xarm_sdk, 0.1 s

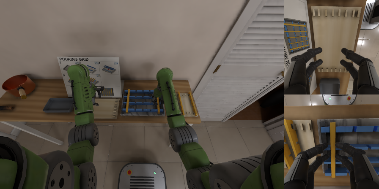R 536 -113 60, 1 0 -100, 0 100 0, 17, tips 18 -16 145, 18 17 146, -18 17 146, -18 -16 146. L 523 321 88, 0 0 -100, -100 0 0, 50, tips 19 33 147, 18 -33 147, -18 -33 147, -18 33 147. Base. Camera 108 2 719, 60 1 -80, 1 -100 0
right.set_servo_cartesian([535.9, -113.0, 60.3, -179.9, 0.6, -179.8])
right.set_gripper_position(117)
right.move_thumb(18.4, -16.3, 145.4)
right.move_index(18.4, 17.1, 145.7)
right.move_middle(-18.4, 17.0, 146.1)
right.move_ring(-18.4, -16.2, 146.4)
left.set_servo_cartesian([523.4, 320.7, 88.0, -179.8, 0.2, -90.0])
left.set_gripper_position(334)
left.move_thumb(18.5, 32.8, 146.8)
left.move_index(18.4, -32.8, 146.7)
left.move_middle(-18.4, -32.9, 146.5)
left.move_ring(-18.4, 32.8, 146.8)
base.move(0.0, 0.0, 0.0)

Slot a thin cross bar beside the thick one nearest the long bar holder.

right.set_servo_cartesian([533.6, -140.9, 65.3, -179.9, 0.4, -179.8])
right.set_gripper_position(135)
right.move_thumb(18.4, -17.7, 146.3)
right.move_index(18.4, 18.1, 146.6)
right.move_middle(-18.4, 18.4, 146.5)
right.move_ring(-18.4, -18.5, 146.6)
left.set_servo_cartesian([523.4, 320.7, 88.0, -179.8, 0.3, -90.0])
left.move_thumb(18.5, 32.9, 146.8)
left.move_index(18.4, -33.2, 146.7)
left.move_middle(-18.4, -33.1, 146.4)
left.move_ring(-18.4, 33.2, 147.0)
base.move(-0.2, 0.0, 0.0)
